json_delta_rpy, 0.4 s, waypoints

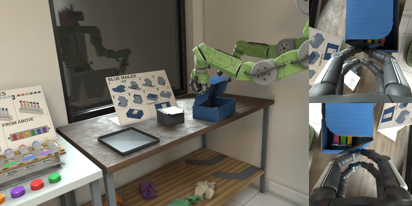R 698 -146 173, 22 53 -82, 90 20 38, 0, tips 18 -5 145, 18 6 145, -18 6 145, -18 -5 145. L 633 137 172, 43 -38 -82, -90 -20 -38, 0, tips 18 12 144, 18 -2 143, -18 -8 144, -18 7 144. Base. Camera -193 1088 426, 77 -59 -24, -62 -78 -7

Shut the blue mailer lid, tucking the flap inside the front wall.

{"right": {"position": {"x": -13.5, "y": 5.0, "z": -5.2}, "rotation": {"roll": -0.1, "pitch": 0.1, "yaw": -1.9}, "thumb": {"thumb_x": 0.0, "thumb_y": 8.6, "thumb_z": -4.1}, "index": {"index_x": 0.0, "index_y": -12.9, "index_z": -6.8}, "middle": {"middle_x": 0.0, "middle_y": -12.9, "middle_z": -6.4}, "ring": {"ring_x": 0.0, "ring_y": 13.0, "ring_z": -6.7}}, "left": {"position": {"x": -0.1, "y": -10.9, "z": -5.2}, "rotation": {"roll": -0.3, "pitch": 0.0, "yaw": -1.9}, "thumb": {"thumb_x": 0.0, "thumb_y": -26.9, "thumb_z": -15.2}, "index": {"index_x": 0.0, "index_y": 33.7, "index_z": -26.1}, "middle": {"middle_x": 0.0, "middle_y": 36.4, "middle_z": -26.3}, "ring": {"ring_x": 0.0, "ring_y": -36.8, "ring_z": -26.7}}, "base": {"forward": 0.0, "left": -0.1, "turn_left": 0.0}}
